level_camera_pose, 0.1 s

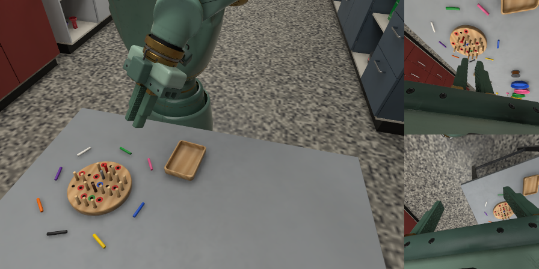R -230 194 654, 0 100 0, 94 0 -34, 110. L -114 342 398, -40 86 -31, 69 6 -72, 14. Camera 497, 2 69 72, 100 -3 0
R443549413500600500594500466110 L471586349460586469569506428014

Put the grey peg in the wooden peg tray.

L461592344451580465562504422014
